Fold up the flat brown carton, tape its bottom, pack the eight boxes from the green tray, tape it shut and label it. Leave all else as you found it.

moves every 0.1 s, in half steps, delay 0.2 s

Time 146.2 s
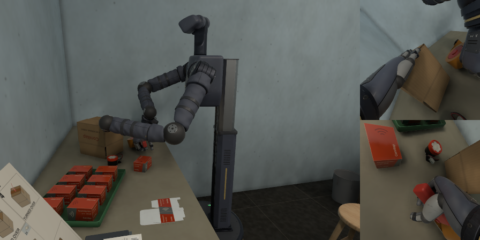C515 R455624563527595514415531457013t514505624i519533603m506535598r491531600l478544601e445546643 L412598555485587547524549416029t556396574i527357597m504347602r482356598l460377585e496574490

Ri500499497l500500498 Ll500501502
Rt501501500l499501499 Li499505506m500502503
hold
Rt499500500l501500501 Ll500501501
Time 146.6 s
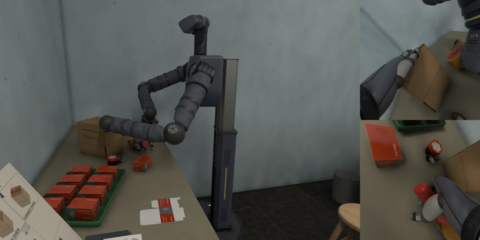C515 R455624563527595514415531457013t515506624i519532598m506535598r491531600l477545600e445547643 L412598555485587547524549416029t556396574i527357597m504346602r482355597l460377585e496574490

Rt498499500l502498501 Li500505506m500504504r499502503
Rl503496500 Li500505505m500505505
Rt500499500l503496500 Li500506506m500504504l500502502
Rt501500500l503497499 Li500507507m500502502
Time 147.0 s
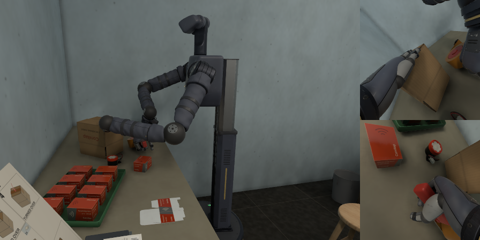C515 R455624563527595514415531457013t513505624i519531598m506535598r491531600l478544602e445547643 L412598555485587547524549416030t556396574i527356597m504347602r482355597l460377585e497574490

Rt503518501l502499498 Li500505506m500503502r500501502l501502502
Rt499520502l500502499
Rt501531496l499506500 Li500505505r500501501
Rt503538487l498505500 Li500505505m500502502r500502502l500502502
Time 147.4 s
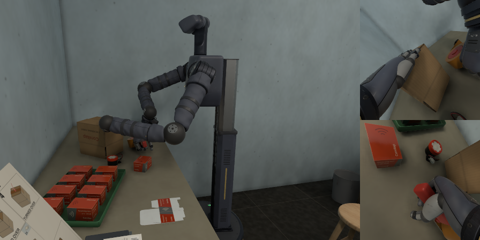C515 R455624563527595514415531457000t515518625i519531598m506535598r491531600l478544602e445547643 L412599555485587547524549416029t556396574i527356597m504347601r482354597l460377585e497574490

Rt504537484 Li500504504m500501502
Rt506535482l500498499 Li500506506l500502503
Rt507533481l502497499 Lm500502503l500503503
Rt506531483l503496499 Lm500503504l500503503
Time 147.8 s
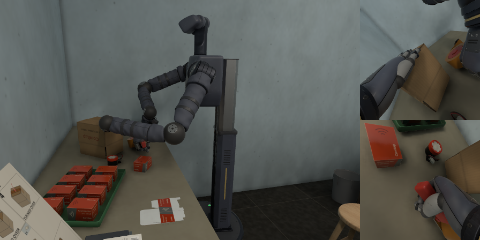C515 R455624563527595514415531457000t515535621i520536599m506536598r491532600l476548602e445547643 L412599555485587547524549416030t556396574i527356596m504346601r482354597l460377585e496574490

Rt506532479l503494499 Lr499503503
Rt505532479l503494499
Rl503494498 Lm500503503l500503503
Rt504532480l503495497 Li499506506
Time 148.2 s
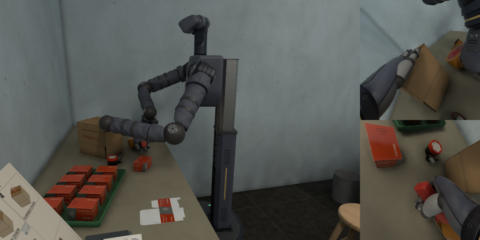C515 R455624563527595514415531457000t516537619i520538598m505536598r491531600l477544602e445547643 L412598555485587547524549416029t556396574i527357597m504346602r482355597l460377585e496574490

Rl502496496 Lr500502502l500503504
Ri499493490m500496491r500498495l503495495 Ll500502503
Rt504532480i499492489m500493488r501495491l505492493 Li500506506
Rt503531481i499493490m500493489 Li500506507
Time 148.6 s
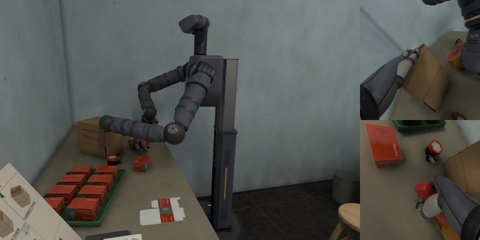C515 R455624563527595514415530456000t516538618i520539597m505536597r491531599l478542601e445547643 L412598555485587547524549416029t556396574i527357597m504347602r482355598l460377586e496574490

Ri499493490m500494489r501497496 Ll500502502
Rt502528483i499493490m500494488l502497498
Rt501524485i499494490
Rt501518490i499494490r500499498l503498498 Li500506506
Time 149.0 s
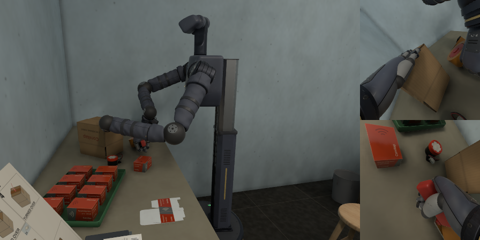C515 R455624563527595514415530456000t519548612i520540593m505535592r492527593l480537597e445547643 L412598555485587547524549416029t556396574i527357597m504347602r482355598l460377585e497574490

hold
Rt509515492i499495490m501494488 Ll501502502
Rt511514492
Rt510513492i500495490m501496489
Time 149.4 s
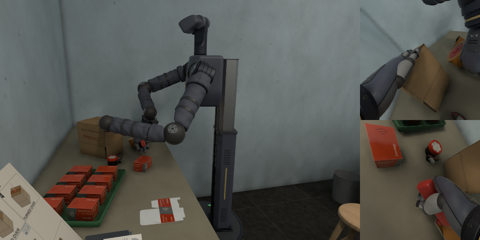C515 R455624563527595514415530456000t521551611i520540587m505533589r492527593l480537597e445547643 L412598555485587547524549416029t556396574i527357597m504347602r482355597l460377585e496574490

Rt508511493i500496490m501496488
Rl503498498 Ll500502502
Rt501520491i499497491m501498491r500501496l501500497
Rt499522487i499497490m500497488r500496491l504494492 Li499506506r500501502
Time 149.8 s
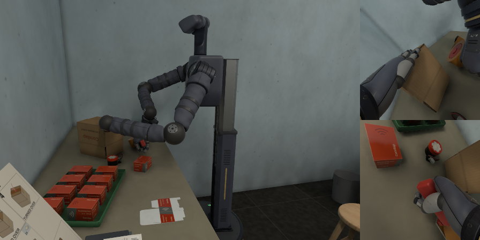C515 R455624563527595514415530456000t529554609i520539581m506530585r492527591l480536596e445547643 L412598555485587547524549416029t556396574i527357597m504347602r482355597l460377585e496574490

Rt499522487r500497491l504492491 Ll500502503
Rm500496489r500495489l504492491
Rt501520486r501495488l503492490 Lr500501501
Rt502520486i499495492r501496488l503493490 Ll500501502
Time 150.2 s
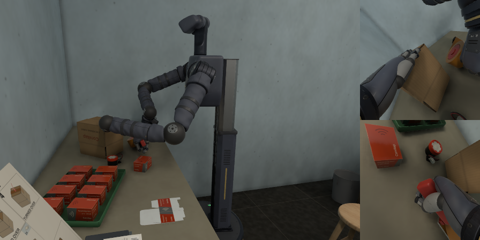C515 R455624563528595513415531456000t527557610i520540580m505530583r492525586l481532592e445547643 L412598555485587547524549416029t556396574i527357597m504347602r482355597l460377585e496574490

Rm500498491r501496488l504493490
Rt501518487m500499493r501497489l504494490 Ll500502502
Rt494519486l502499495
Rm500499493 Lm501502503
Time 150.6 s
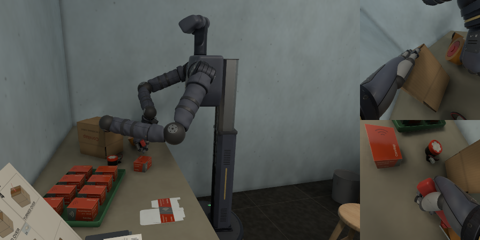C515 R455624563528595513415531456000t526559609i520540579m505528580r492522581l481527585e445547644 L412598555485587547524549416029t556396574i527357597m504347602r482355597l460377586e497574490

Rm500499492l502500496 Lr500501501
Rt500518487m500498491l502498494 Ll500501500
Lr500501501l500501500
R499492498m500498491r500498492 Lm500503503l500501499
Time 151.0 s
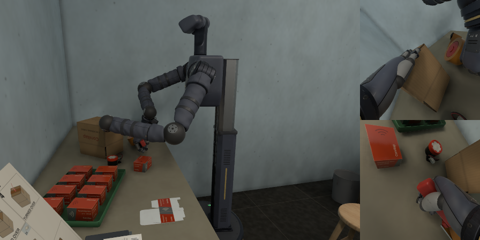C515 R455624563528595513415531456000t521559608i520540578m505528580r492522581l480528584e445547644 L412598555485587547524549416029t556396574i527357597m505346602r482355598l460378587e497574490

R499472498511500503500 Ll500500499
R499450498516500504500 Ll500500499
R498432497516500504500e495476475 Lm500502502l499500498
R498418497515500503500e498488485 Ll499499497
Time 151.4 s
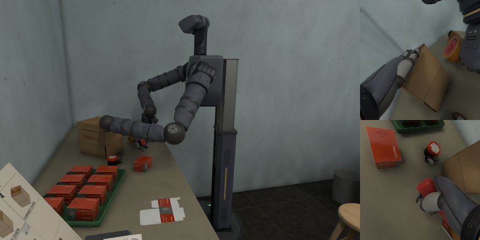C515 R455618563527595517415532458000t521559608i520540578m505528579r492522580l480528583e444544642 L412598555485587547524549416029t556396574i527357597m505347602r482355598l461378587e497574490

R499404498 Lm500502502l499498496
R498392501504502502500 Ll499498495
R490382503496504505500 Ll499498495
R481378504485508506500 Li499506507l499497494
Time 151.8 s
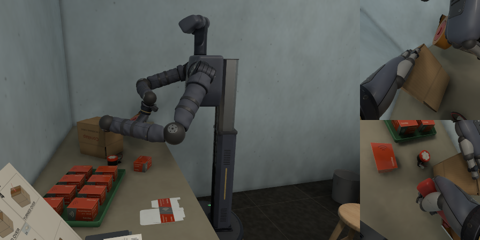C515 R455598563526594521414533460000t521559608i520540578m505528579r492522580l480528583e442538641 L412598555485587547524549416029t556396574i527357597m505346602r482355597l460377585e497574490

R467382508473512509500e486450548 Lr499502502l499498495
R456386512462516511500e491462568 Ll499497493
R448390514456520512500e497472574 Lm500503503l500498496
R445392516453522514500e504498574 Li500506507r500503503l500500499
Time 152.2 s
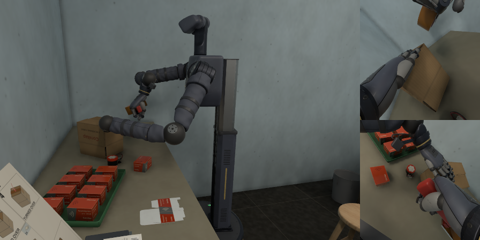C515 R448572563521598497409519462000t521559608i520540578m505528579r492522580l480528583e440529652 L412599555485587547524549416030t556396574i527356596m504346601r482354596l459375582e496574490

R444394514454520516500e508506565 Lm500503504l500501501
R443396513455520515500e509500555 Li500507508
R443396513456522516500e508496546 Lr500504504l500501501
R444398512456522516500e508496537 Li499508508l500501501
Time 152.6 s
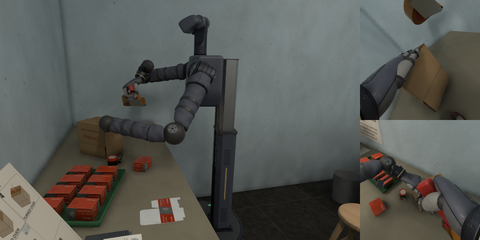C515 R436548565508591458403496475000t521559608i520540578m505528579r492522580l480528582e441529668 L412598555485587547524549416030t556396574i527356597m504346602r482355597l460376584e496574490

R446398511456522516500e506498526 Li499509509m500502502r500504504
R442400511459522517500e505502516 Li499508508r500504505
R432410510460522519500e504506511 Li500506506l500500499
R420424510461524520500e504514507 Li500505505m500502502r500503504
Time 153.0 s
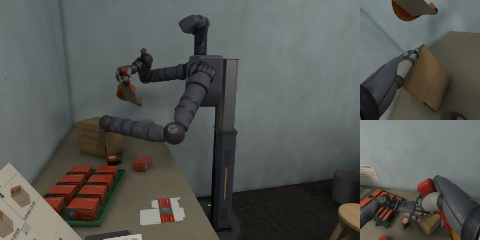C515 R423524567488570430402479496000t521559608i520540578m505527579r492521580l480527582e443530675 L412598555485587547524550416029t556396574i527357598m504347603r483356598l460377586e496574490

R405448512464522521500e507532500 Lr499502502l500500498
R389470512467520519500e508540498 Li500505505r499502502l500500498
R383484513472520519500r500500494l502499497e507536491 Lm500502502r499501502l500499497
R382484511476520519500r500500495l502499496e503532482 Li500505505m500502502l500499497
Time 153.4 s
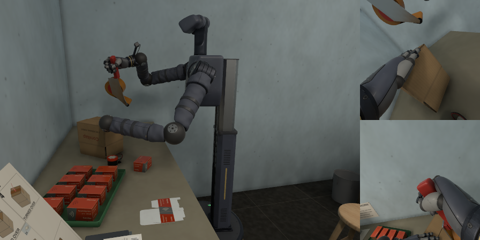C515 R401511569466544417408467520000t521559608i520540578m505527579r492521579l480527581e445536675 L412598555485587547524549416029t556396574i527357597m504347602r482356598l460377586e496574490

R383484510478518518500e501530469 Lr500502502l500498496
R383484510478518518500r500501496l502499496e498526457 Lr500502502l499498495
R382484511478518518500m500499491l502499496e496522446 Lr500503503l499497494
R394486509481516516500l502499496e496516442 Lr500502502l499497495
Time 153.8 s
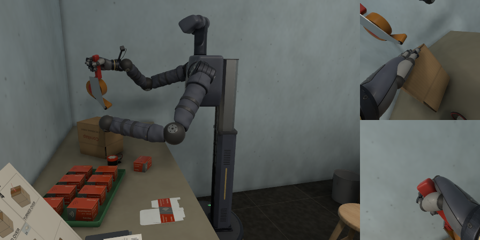C515 R375506572450522416417461539000t521559608i520540578m504527578r492521578l480526579e445543669 L412598555485587547524549416029t556396574i527357597m504347602r482355598l460377585e497574490

R438492504492510510500e497508460 Lr500501501l500499498
R481496499e498502485
R500498500500502500500e498498497 Lm499502502r499501500l500499499
R502498499e497494499 Li499505506r499501500l500499499
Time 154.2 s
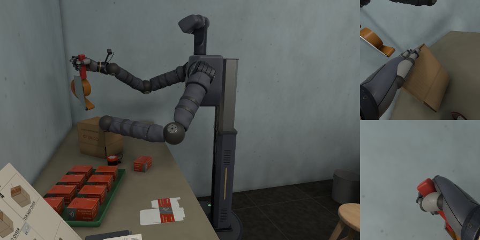C515 R360504573443510418423458548000t521559608i520540578m504527577r492522578l480526578e445546661 L412598555485587547524550416029t556396574i527357597m505347602r483355598l460376584e497574490

Lr500501500l500499498
R494508497501496502500 Lm500502503r500501500
R474536499491480508500 Lr500501499
R459566501482468513500 Li499505505r500500498l500501500
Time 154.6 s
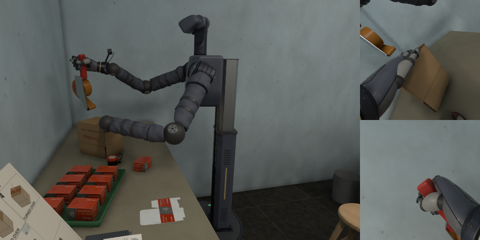C515 R360505573444509418423458548000t521559608i520540578m504527577r492522577l481526577e445546661 L412598555485587547524550416030t556396574i527356597m504346601r482355598l460377585e497574490

R466580501486476508500 Lr500499497l500500499
R484576500494490501500l502500498 Lr500498495
R496568500r500501497l502499497 Lm499502502r499497494
R497560502l501499496 Ll499499499
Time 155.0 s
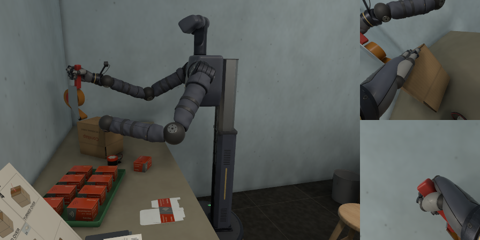C515 R354520572458497409418459540000t521560608i520540578m504527577r492522577l481526577e451559654 L412599555485587547524550416030t556396574i527356596m505346602r482354597l461377586e497574490

R497534502502500499500 Lr500501502l499500498
R497510499r500501497l502500496 Li499506506r500501503l499500499
Rl502500496 Lr501502504l499501499
Lm500503504l499501500
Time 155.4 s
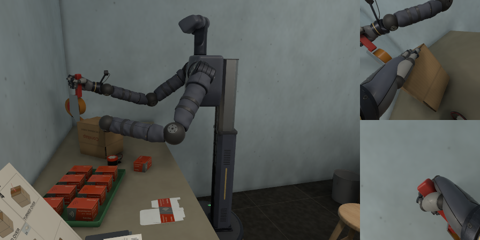C515 R354528573458497409418459540000t521560608i520540578m504527576r492523576l480525575e455565651 L412599555485587547524549416030t556396574i527356596m504346601r482353595l460376584e497574490

R501498497501500497500 Li500506507r500502502l499500499
R508498493500500488500e488482530 Ll499500498
R516502491500502479500e482472545 Lm500502502r500502502l499499497
R518504492500502477500e481468543 Ll499499497
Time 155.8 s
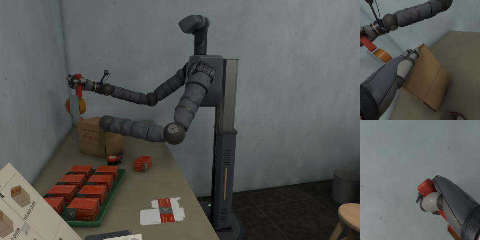C515 R354528572458498409416463540000t521560608i520540578m504527576r492523576l481525574e454564653 L412599555485587547524549416030t556396574i527356596m504346602r482354596l460376584e497574490

R517506490500502477500e482470533 Lm500502501l499498495
R509502492500502484500e488478519 Lm500503503r500502502l499498495
R502500496e493488509 Li499507507r500502503l499497494
Re496492505 Lm500504504l499497494
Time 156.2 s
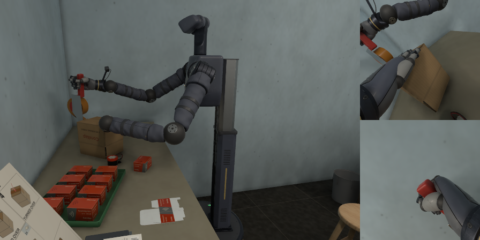C515 R358529571456502410413475542000t520560608i520540577m504527576r492524575l481526575e451560659 L412599555485587547524549416030t556396574i527356596m504346601r482354596l460375583e497574490

Ll499498495
R499498498501500495500 Ll500501500
R499500498500502488500 Lm500505505r500502502
R497502499497502483500 Ll501501501
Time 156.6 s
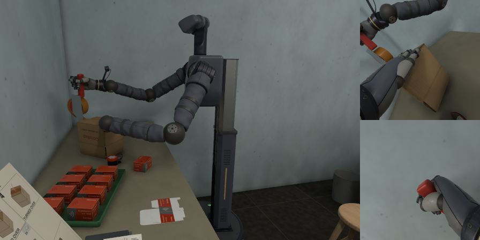C515 R358529571457503410413475541000t520560608i520540577m504527576r492524575l481526575e451559660 L412599555485587547524549416029t556396574i527356596m504347601r482354596l459375582e496574490

R496502498498502480500 Li499507507r500502503l501500501
R496500498498502480500m500499492 Li499507507m500505505r500503503l501501501
R501500497498502485500r500501497 Lm499505506r500503503l500501500
Li499507508r499503503l500500499
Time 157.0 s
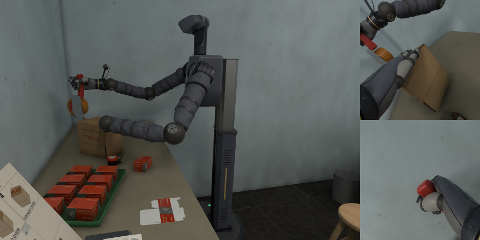C515 R357530571456506410411482542000t520560608i520540577m504527576r492524575l481526575e450557661 L412598555485587547524550416029t556396574i527357597m505347602r483354597l460376584e496574490

Ll500501501
Rr500501497 Li499507507m500503504
R501494497 Ll500501501
R502484496497502490500 Li499506507l500501501
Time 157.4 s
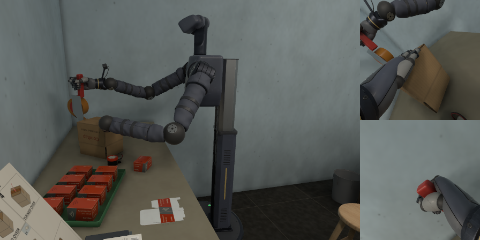C515 R357530571456507410411484542000t520560608i520540577m504527575r492525575l481527575e449556661 L412598555485587548524550417029t556396574i527357597m504347602r483355597l460377584e496574490

R504474495497502488500e487474505 Li499506507m500503503l500501502
R504470495e484468505 Lm500502503
R502470496497502488500e488472503 Li499508508r499503503
R502470496e488474500 Lm500502502l500501500
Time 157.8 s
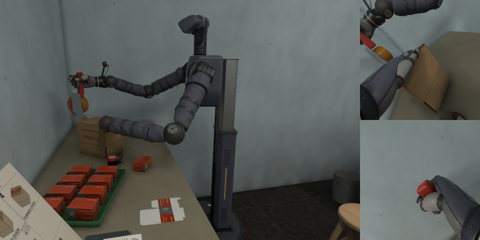C515 R357527571456507410411485542000t520560608i520540577m504527575r492525574l481527576e448553662 L412598555485587548523550417029t556396574i527356597m504347602r483355597l460376584e497574490

R504472495496504486500e488474500 Li498507507m500502503l500501501
R504482495e492482498 Li499506505m500502502
Re496490498 Ll500502502
Li498506506m499502502
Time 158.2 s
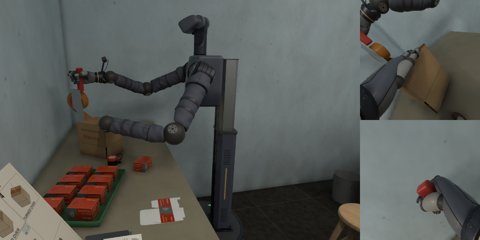C515 R357521571456508410410487542000t520560608i520540577m504527575r492525575l481527576e446549663 L412598555485587548523550417029t556396574i527357597m504347602r483356598l460377584e497574490

hold
R504496495497502490500
R508484493498502492500 Li498507507l500502502
R515474489498502497500 Lm500503502l500502503
R522474487499502503500 Lr499502502l500503503
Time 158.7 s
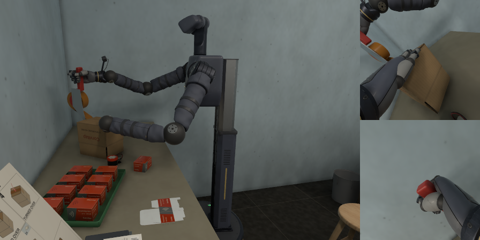C515 R357521571456508410410486542000t520560608i520540577m504527575r492525575l481527576e446548663 L412598555485587548523550416029t556396574i527357597m504346602r483355598l460377585e497574490

R526482485502502508500 Li498507507r499502502l500502502
R522488487504502511500e503508498 Li498506507m500504504l500502502
R523488489506500515500e503510498 Ll501502503
R528490488507500517500e508516498 Lm500503504r499502503
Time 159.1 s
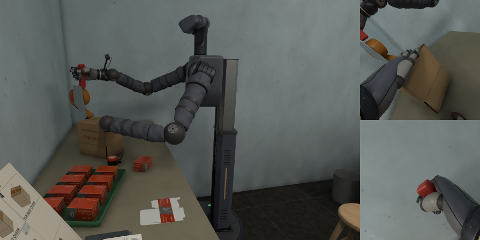C515 R363516568456507410412478542000t520560608i520540577m504527575r492525574l481526575e446550662 L412598555485587547524550416029t556396574i527357597m504347602r482356598l460377585e497574490

R531494486507500519500e510520497 Ll501502503
R534500483507500519500e510520497 Lr500502502
R536508482508500518500e512524497 Lm500502503r500501502l500501501
R536508482508498518500e514526496 Ll501503503
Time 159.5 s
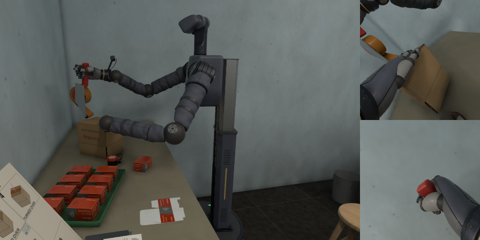C515 R368514566455505411415467541000t520560608i520540577m504527575r492525574l481526575e448553661 L412598555485587547523550416029t556396574i527357597m504347602r482355598l460377585e497574490

R537508483508498518500e514524496 Li498506506m500502502l501503502
R537508483510500517500e512522497 Lr500501501l501502502
R537510483510500517500e512522497
R537510483508498518500e514522496
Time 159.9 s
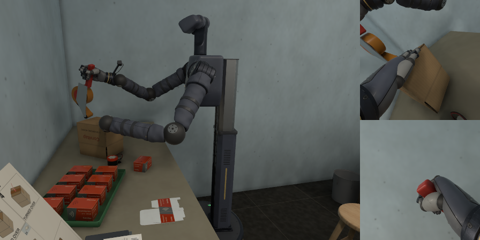C515 R377516562455503411420453538000t520560608i520540577m504527575r492525574l481526575e451559660 L412598555485587547523550416029t556396574i527357597m504347602r482355598l460378586e497574490

R537508483508498518500e514520496 Lr500501500
R535508484508498518500e512518497 Lm501502503r500501501
R534510483508498518500e512518497 Li499506506r500502502
R530512485509500516500e513516495
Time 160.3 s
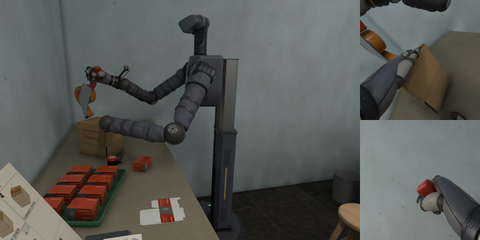C515 R386518558455502411428440535000t520560608i520540577m504527575r492525574l481526575e455566659 L412598555485587547523550416029t556396574i527357597m504347602r482355597l460377585e497574490

R523516489507500512500e514516496 Lm500502502
R517520493e513516499 Lm500501501r500502502l500502503
R512522493503500505500e512516500
R512522493504500507500e512514500 Lm500502502
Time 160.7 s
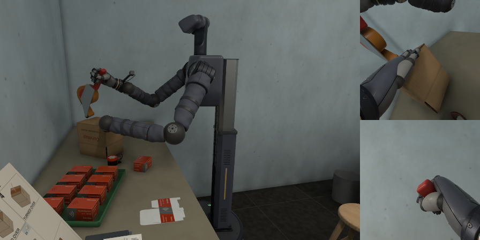C515 R393521555455501411434432532000t520560608i520540577m504527575r492525574l481526574e459570657 L412598555485587547524550416029t556396574i527357597m504346602r482355597l460377585e496574490

R514522492e512512500 Li498506507l500502502
R522516490e512512497 Ll500502502
R529512486e510514494
R534508483e510512489
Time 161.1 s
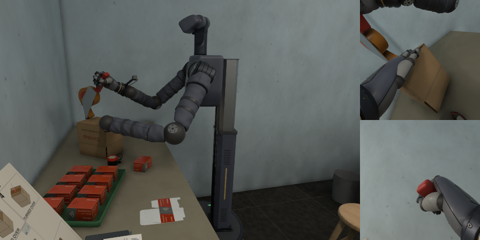C515 R397525554455501411437429531000t520560608i520540577m504527575r492525574l481526575e461573657 L412598555485587547524549416029t556396574i527356597m504346602r482355597l460377585e497574490

R531504482e510510489 L499512498i499506506
R517504490e507506491 L500492500r501502502
Re502504496 L496476493
R497504499498498497500 L485476467491498496500i499504504r500499500l501501501
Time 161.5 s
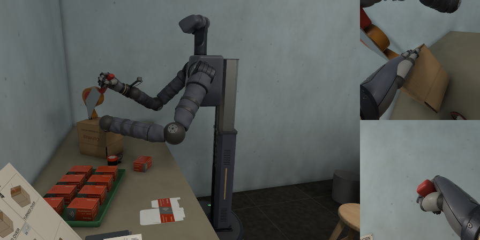C515 R404525550455502411438428530000t520560608i520540577m504527575r492525574l481526575e463574656 L412598555485587547524549416029t556396574i526357598m504347602r482356598l460377585e496573490

L476484442488496495500i500499499m500499499r500498499l500499499
L471488431488496495500i501495495
L475492434489498497500i501497497l500499498
L480502449492498498500i501497497m500499499
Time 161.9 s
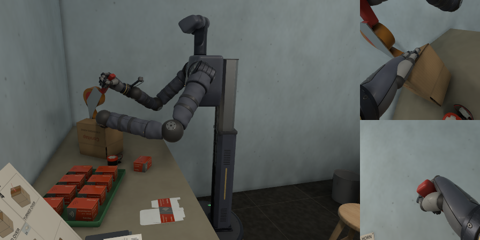C515 R404526550455502411437428529000t520560608i520540577m504527575r492525574l481526575e462574656 L409594547487590541527543414027t556396574i526360601m504348603r483355598l460378586e493568486

L485514467495498499500
L493522483r500500499
R502504499 L497524495
R518504492 L500518500i499500500r500502501
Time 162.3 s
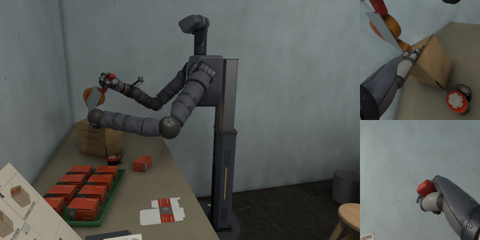C515 R404526550455502411437428529000t520560608i520540577m504527575r492525574l481526575e462574656 L405595536488593536528538412030t556396574i527356596m504346601r483355598l460378585e491566486

R534504483 Li499501501r499500499
R539502480e514516480 L500512500m499503503
R539502480e514514480 Li499502503m499503504r499500499
R541502479e515514478 L500510500495500496500i499504504m499504505r500500499
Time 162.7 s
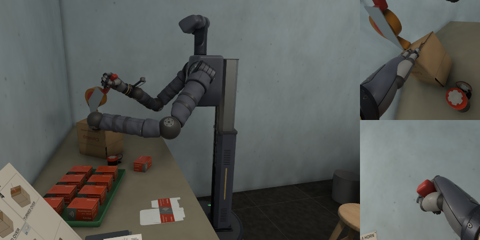C515 R410526548456502410438428529000t520560608i520540577m504527575r492525574l481526575e464576654 L405596536487592537528539412032t556396574i527354594m505344599r482355598l460378585e492567486

R541502479e515514478 Li499505506m499505506r500500499
R542502480e516514477 Li499505505r500500498
R540502481e516514477 Li499505505r500500498
R539502480e518512476 Li499505505m500505505r500500498
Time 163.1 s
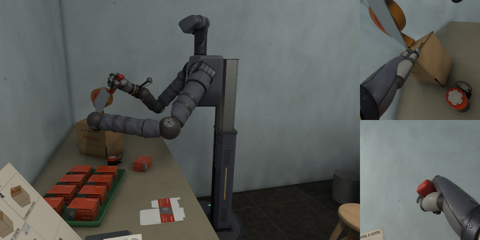C515 R419526543456502410437428529000t520560608i520540577m504527575r492525574l481526575e467578650 L405596536487592537528539412031t556396574i527355594m504345600r482355598l460378585e492567486

R541502479e517512474 Lm500505506r499499497
R541502479e519512473 Li500504504m500506506r499499495
R542502480e520512474 Lr499498494
R540502481e516510477 Li500503504m500506506r500499496
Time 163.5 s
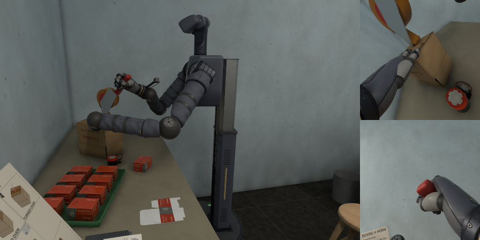C515 R427526540456502410437428529000t520560608i520540577m504527575r492525574l481526575e469580647 L405596536487592537528539412030t556396574i527356595m504345600r482355598l460378585e492567486

R537504481499500498500e502500480 Lr501502503
R534506483500500504500e489490490 Lm499506507r501502504
R529508486503500510500e491492496 Li500505506r501503505
R527508487504500511500e498498497
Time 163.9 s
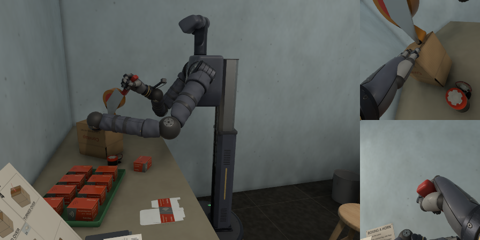C515 R438526535456502410439427529000t520560608i520540577m504527575r492525574l481526575e470580642 L405596536487592537528539412030t556396574i527356595m505346600r482355595l460378585e491567486

R527508487505500513500e500500496 Li499505506m499507508r500501502
R527508487507500517500e501498497 Lr500501502
R523508489506500515500e499498498
R514504492e497498499 Lr500500501
